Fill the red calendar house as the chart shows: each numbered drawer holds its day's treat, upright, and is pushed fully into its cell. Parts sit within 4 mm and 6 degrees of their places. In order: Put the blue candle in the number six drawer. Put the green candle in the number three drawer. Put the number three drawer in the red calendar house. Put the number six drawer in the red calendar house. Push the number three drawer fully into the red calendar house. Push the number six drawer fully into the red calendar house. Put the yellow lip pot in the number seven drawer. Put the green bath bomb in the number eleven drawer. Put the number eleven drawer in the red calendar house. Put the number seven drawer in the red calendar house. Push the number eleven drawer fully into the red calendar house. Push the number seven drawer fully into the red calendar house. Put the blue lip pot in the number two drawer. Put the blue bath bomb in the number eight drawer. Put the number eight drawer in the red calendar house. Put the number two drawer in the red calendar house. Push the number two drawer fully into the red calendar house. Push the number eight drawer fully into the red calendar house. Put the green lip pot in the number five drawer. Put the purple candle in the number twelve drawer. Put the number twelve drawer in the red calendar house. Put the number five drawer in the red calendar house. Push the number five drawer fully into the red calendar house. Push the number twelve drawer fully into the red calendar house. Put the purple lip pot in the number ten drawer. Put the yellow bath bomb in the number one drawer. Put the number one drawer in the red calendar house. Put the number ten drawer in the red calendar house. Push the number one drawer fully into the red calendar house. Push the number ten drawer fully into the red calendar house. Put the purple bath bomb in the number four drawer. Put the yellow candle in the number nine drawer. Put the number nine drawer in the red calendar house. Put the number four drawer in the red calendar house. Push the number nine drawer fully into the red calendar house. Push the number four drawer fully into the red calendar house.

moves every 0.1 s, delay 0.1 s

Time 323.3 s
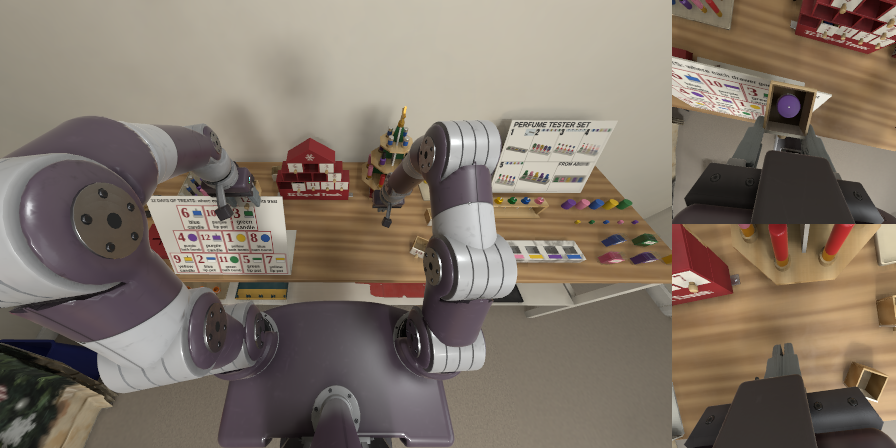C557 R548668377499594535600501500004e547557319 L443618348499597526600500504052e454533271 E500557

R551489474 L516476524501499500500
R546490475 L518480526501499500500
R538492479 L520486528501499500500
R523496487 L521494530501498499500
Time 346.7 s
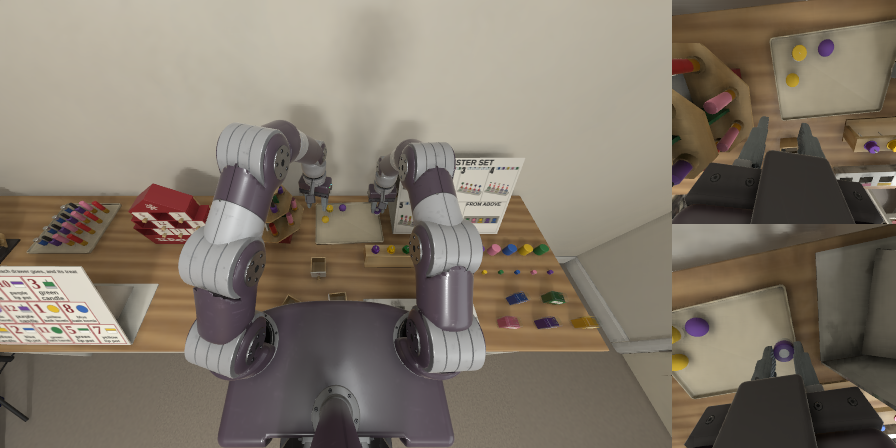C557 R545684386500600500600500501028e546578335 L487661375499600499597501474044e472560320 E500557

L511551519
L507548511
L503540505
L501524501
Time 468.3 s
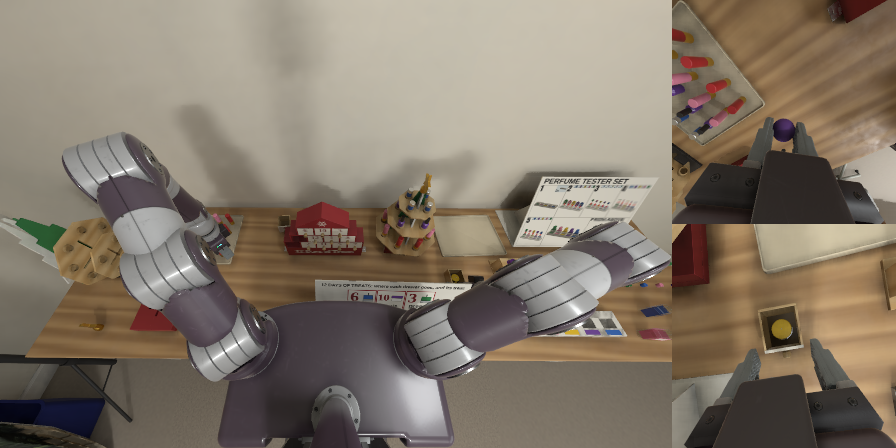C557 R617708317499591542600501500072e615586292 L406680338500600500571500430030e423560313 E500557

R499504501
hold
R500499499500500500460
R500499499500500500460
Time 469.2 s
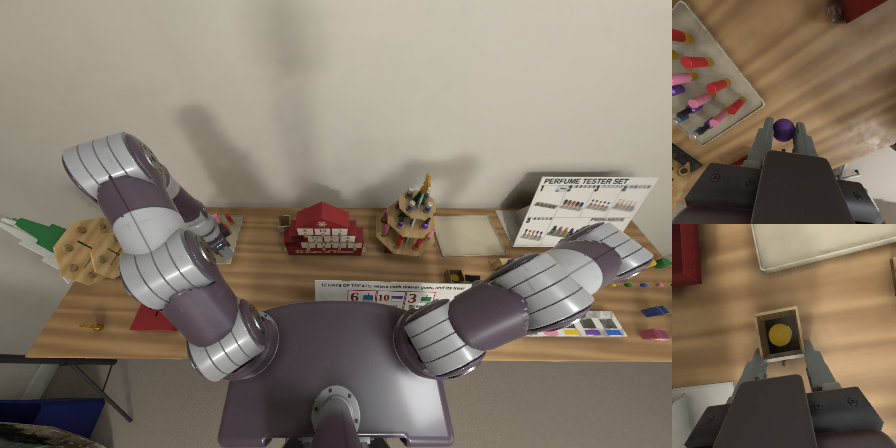C557 R617711319500591542600501500052e615589293 L406680338500600500571500430030e423560313 E500557

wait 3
R499492499 L508502510500504500500
R499484499500500499500 L517505522499508499500
R499481500 L524508532498511499500
R499483500 L528510537499513499500
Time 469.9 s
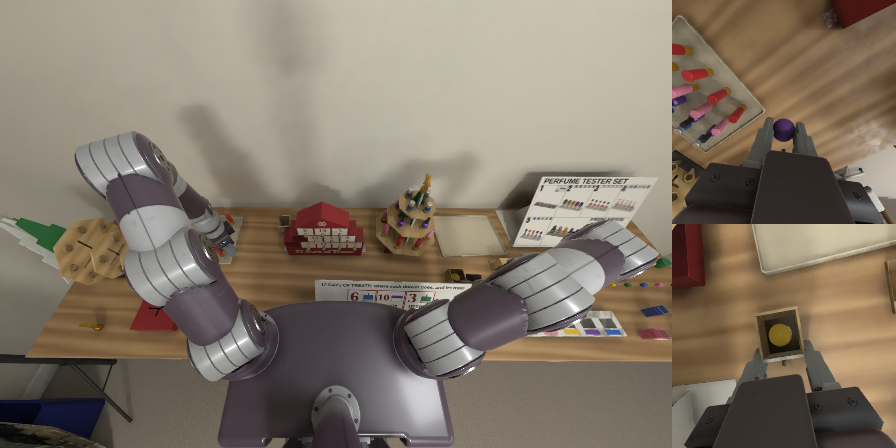C557 R617708319500591542600500500052e614586293 L410681343500600499567499426030e425561317 E500557

R500489500 L530510540499514499500
L531509540499514498500
R500499499 L531509539499514498500
L530510539499514498500
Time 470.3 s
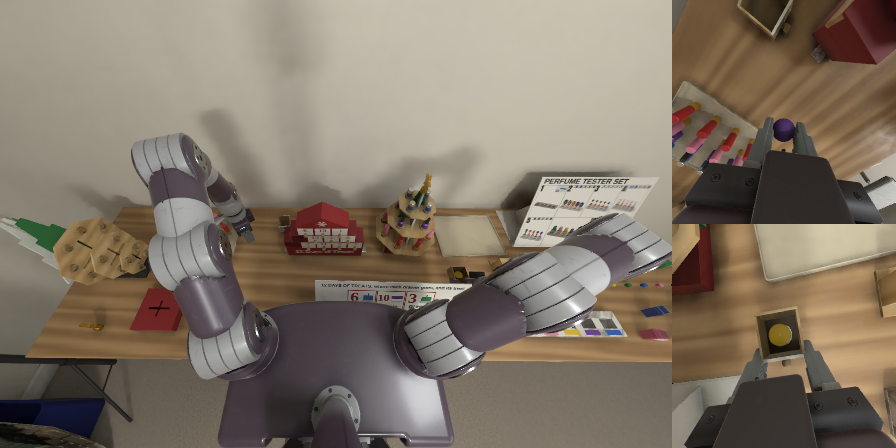C557 R617703319500591542600500500052e612581293 L422685359501600495552496414030e434569327 E500557

L530510539499514498500
L530510540499514498500
L529511539499514499500
L528514537499515499500
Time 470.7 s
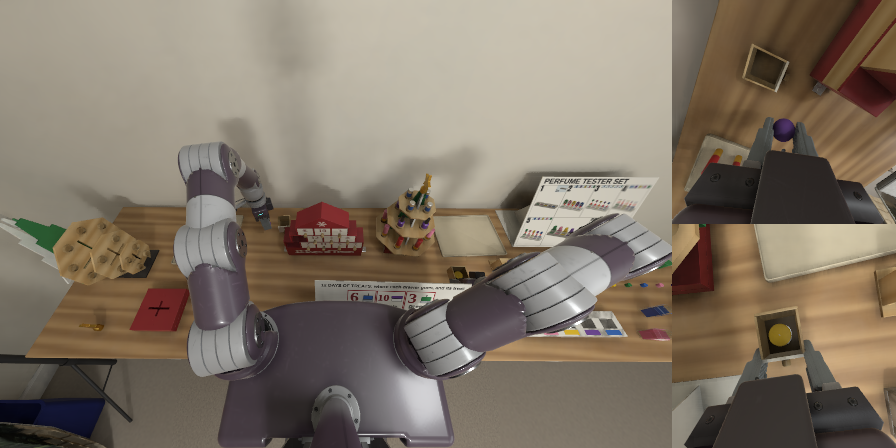C557 R617703319500591542600500500052e612581292 L435690376502600492533492406030e442580335 E500557

L521520528499514499500
L511524516500511498500
L504517507501507499500
L500506501
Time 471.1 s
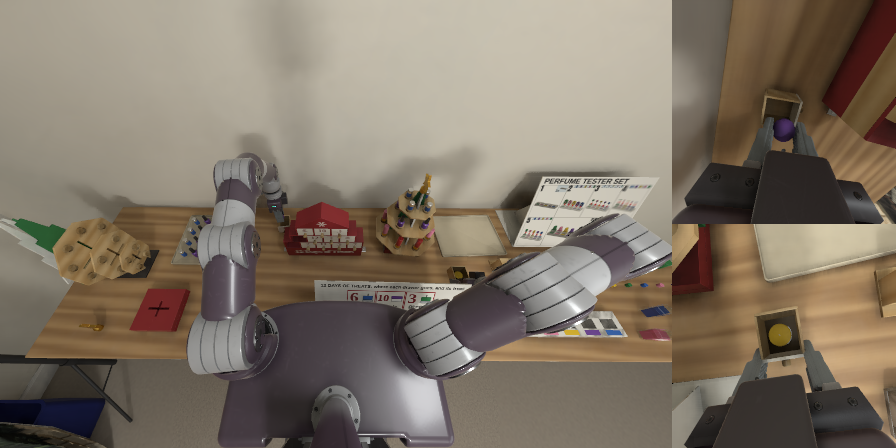C557 R616704318500591542600500500052e612581292 L443698387501599489514489402030e448595341 E500557

hold
hold
hold
L499499500
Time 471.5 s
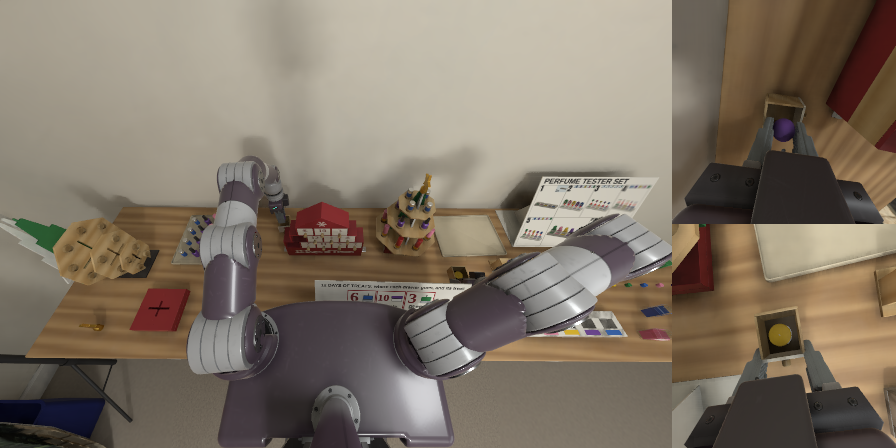C557 R617703319500591542600500500052e612581292 L444699388501600490512490401030e448596342 E500557

hold
hold
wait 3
L498499500
hold
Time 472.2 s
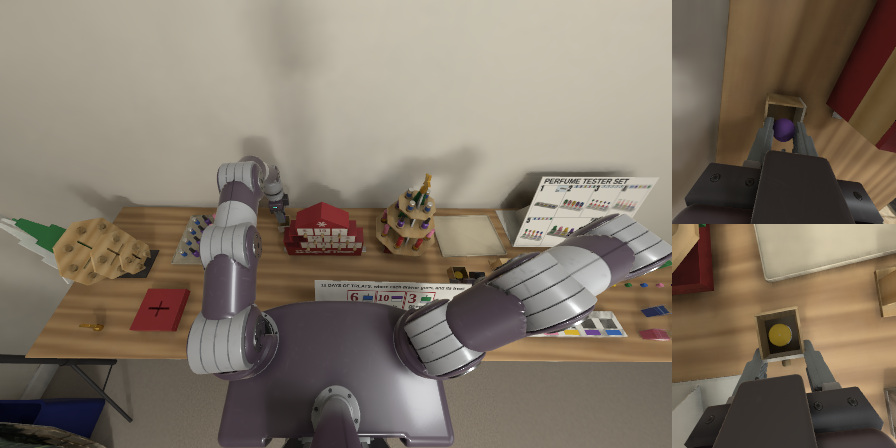C557 R617703319500591542600500500052e612581292 L444699388501600490512490401030e448596342 E500557

hold
hold
L501503497499500499500
L503507496
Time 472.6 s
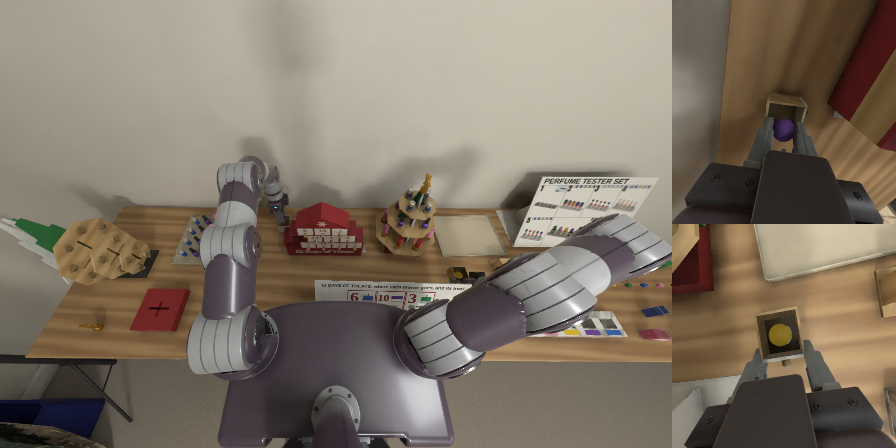C557 R617703319500591542600500500052e612581292 L444699388501600490512490401030e448596342 E500557

L502510497499499500500
L500510498
hold
L499502499
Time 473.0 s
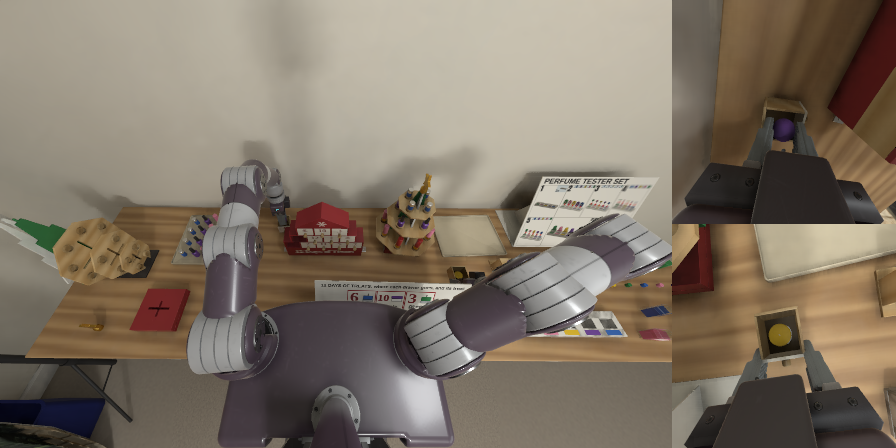C557 R617703319500591542600500500052e612581292 L445704387502599488513488402030e449600342 E500557

L499499501
L499499503
hold
L499500501501500500500
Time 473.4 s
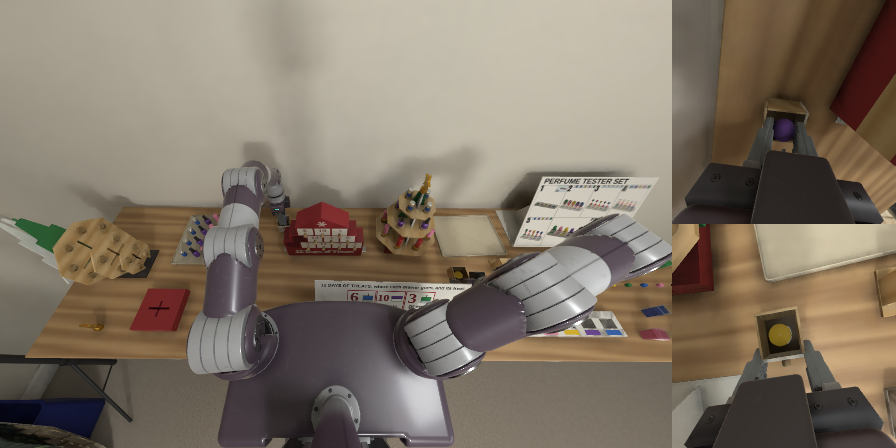C557 R617703319500591542600500500052e612581292 L444704389501599489513488402030e449601343 E500557

L499502499502500500500
L499503499502500500500
L499504499502500500500
L499504499502500500500
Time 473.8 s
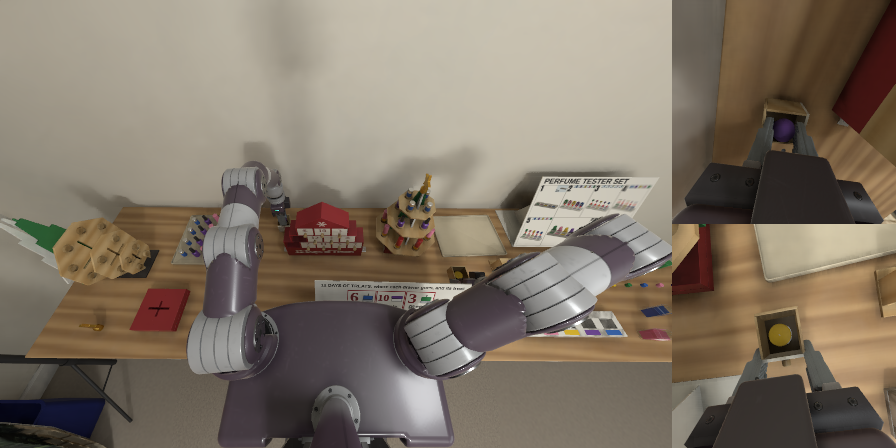C557 R617703319500591542600500500052e612581292 L444705389501600491513491401030e449601343 E500557

L500502499502500500500
hold
hold
hold
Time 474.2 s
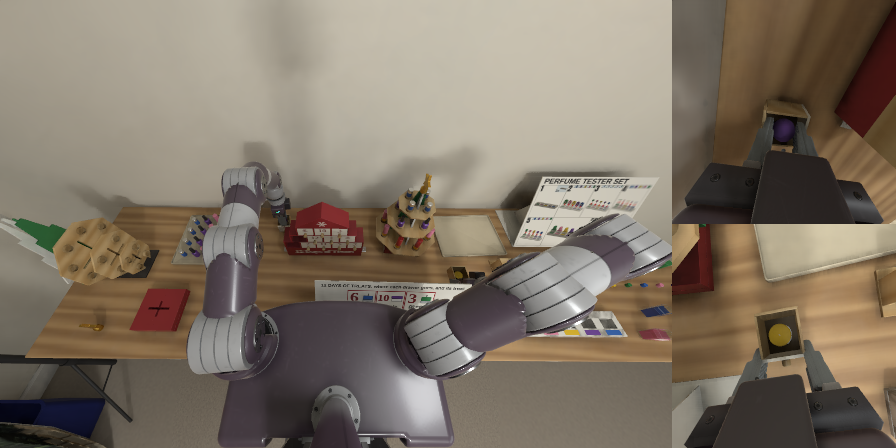C557 R617703319500591542600500500052e612581292 L445706389501600493513493401030e449601342 E500557

L499503498504501501500
L499507497507501501500
L499505497506500501500
hold
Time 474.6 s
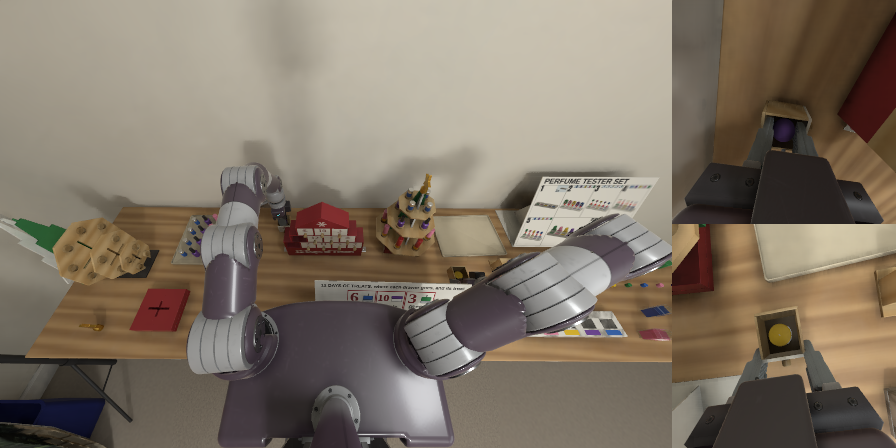C557 R617703319500591542600500500052e612581292 L445708388500600499512499401030e449599342 E500557

hold
L499499499500500500514
L499500499500500500510
hold
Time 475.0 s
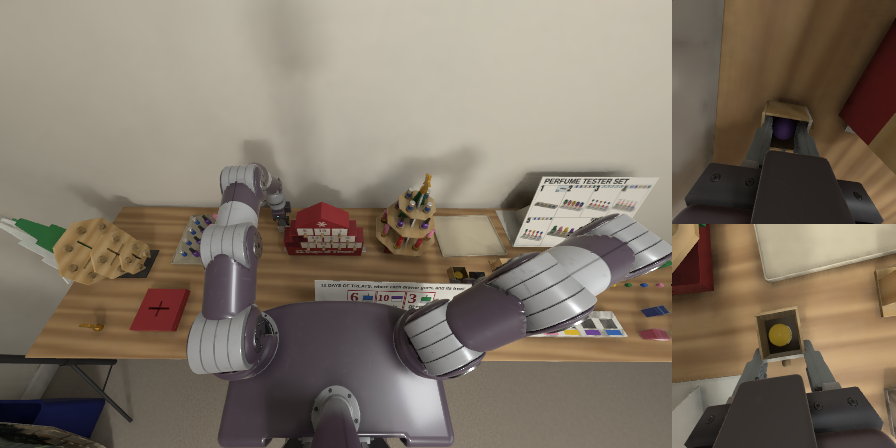C557 R617703319500591542600500500052e612581292 L444708388500600500512500401035e449599342 E500557

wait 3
L499498500
L499489500
L498480500
L490478500500502500500
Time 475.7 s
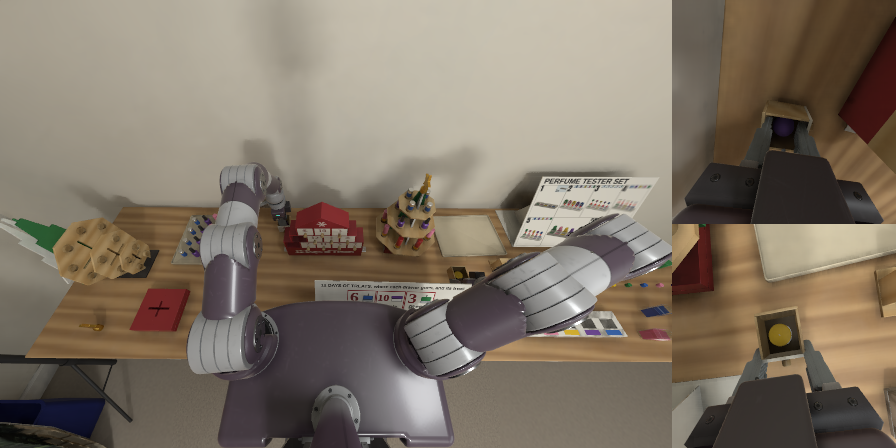C557 R617703319500591542600500500052e612581292 L444707388500600500512500401034e449598342 E500557

L479481500500503500500
L470489502500504499500
L466496502500505499500
L467503502500506500500
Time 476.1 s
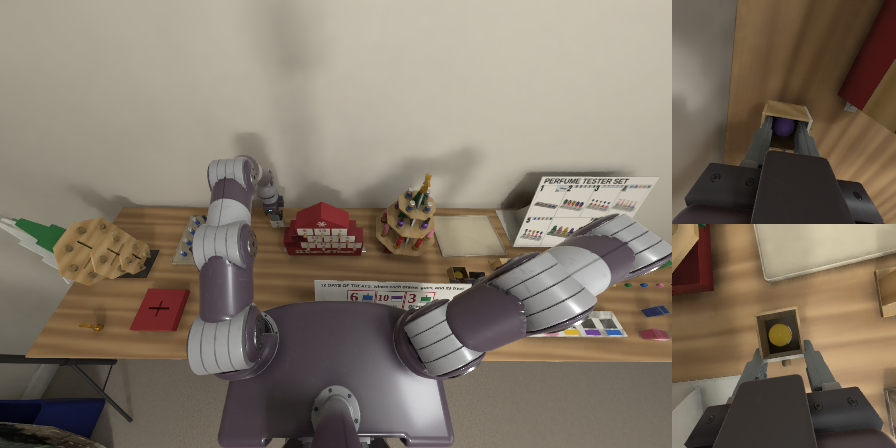C557 R616703319500591542600500500052e612581292 L437699389500600500509500400034e444593340 E500557

L470507502500506500500
L480514501500504500500
L491519500500503501500
L498517499
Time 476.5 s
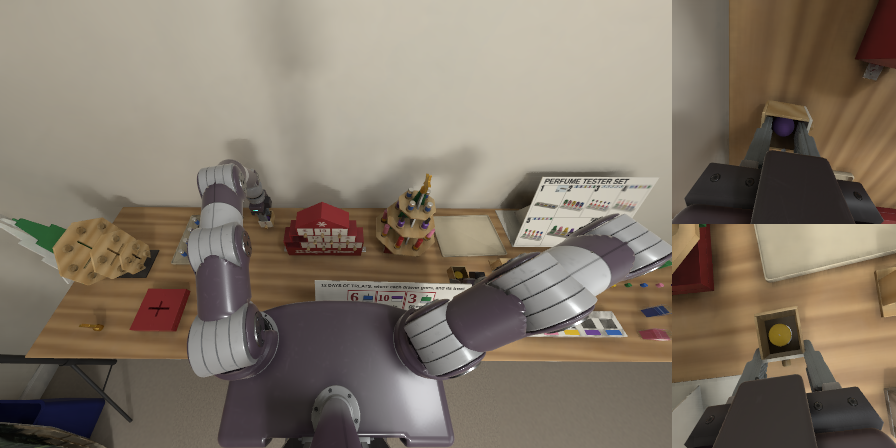C557 R617703319500591542600500500052e613581292 L425703390501600499501499400034e437598340 E500557

L500511499
L500505499501500500500
L500501499501500500494
hold
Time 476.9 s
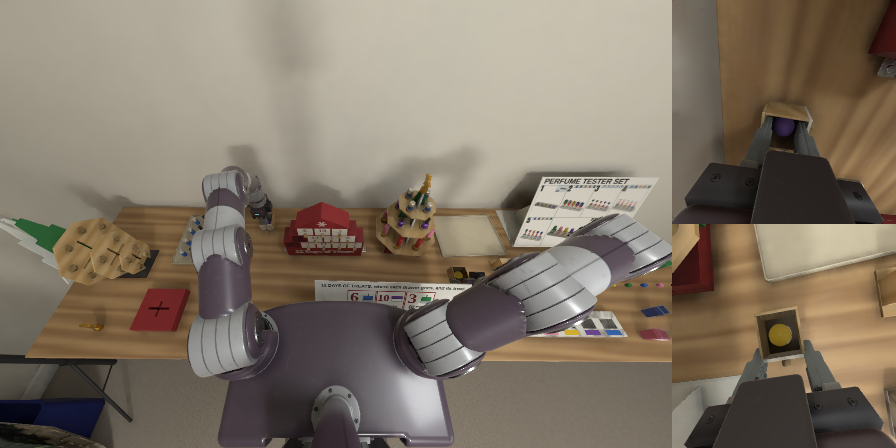C557 R617703318500591542600500500052e612581292 L425708390500600499499499400034e437603341 E500557

L499498499
L499496500
L499494499
L500493499
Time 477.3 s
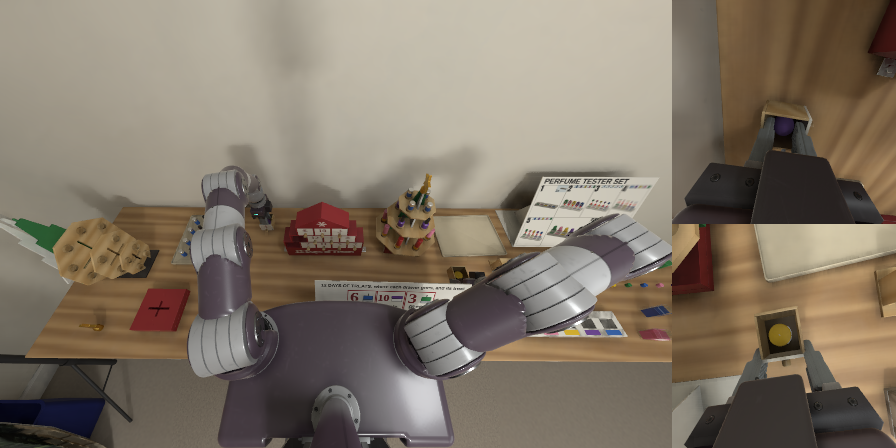C557 R617703319500591542600500500052e612581292 L425708390500600500499500400028e437602341 E500557

L500491499
L500485499
L499479499
L499483499
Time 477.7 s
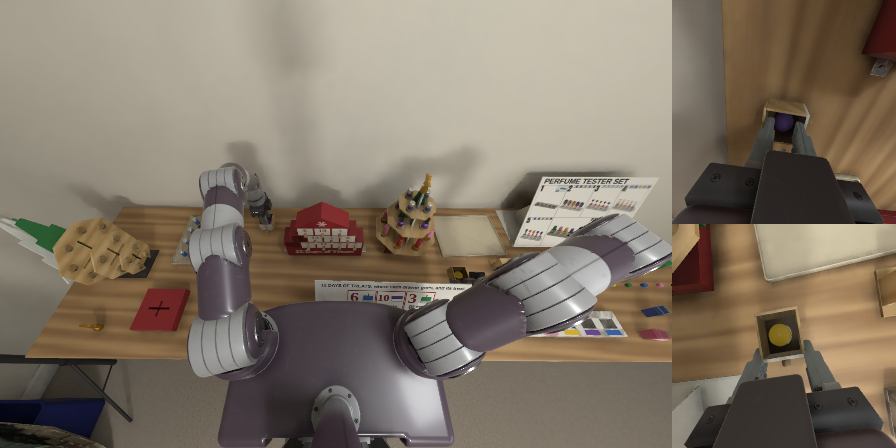C557 R617703319500591542600500500052e613581292 L425704390500600500499500400028e438599340 E500557

hold
hold
hold
R499489501 L500482500
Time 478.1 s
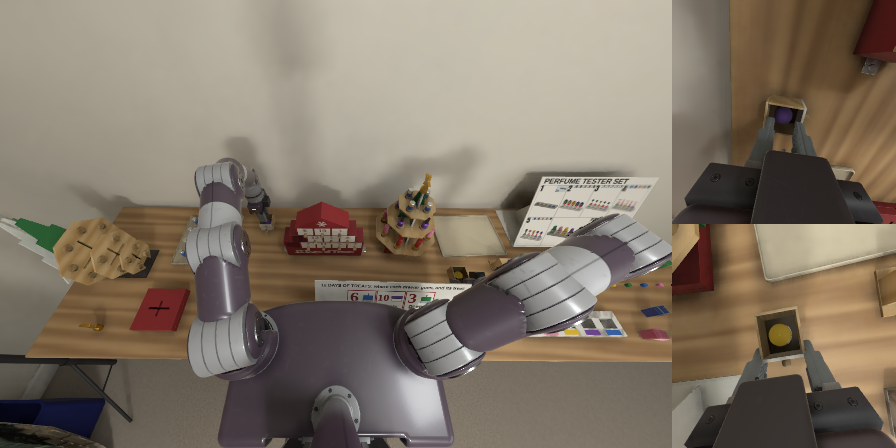C557 R617703319500591542600500500052e612581292 L425700390500600500499500400028e437596340 E500557

R500478502 L500465499
R500472502 L499456499
R500472502 L499461498
R499473502 L499474499
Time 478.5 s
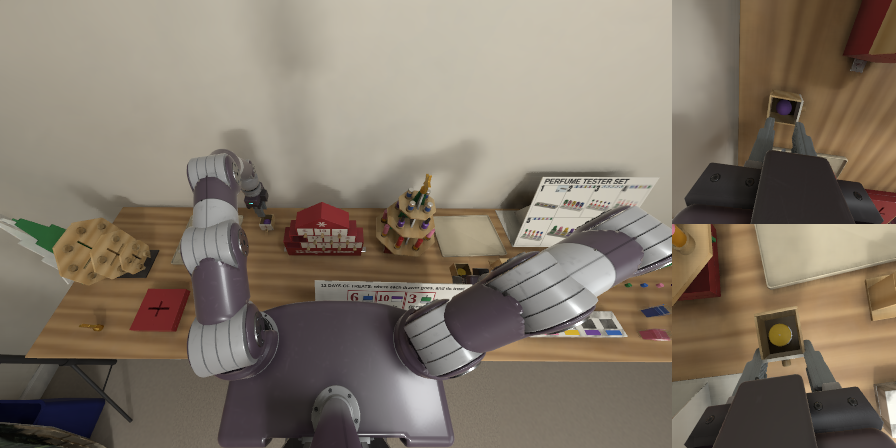C557 R617696319501591542600499500052e610574292 L425689390499600500499500400028e438587337 E500557

R499477502 L499490499
R499486502 L499498500
hold
R500499499
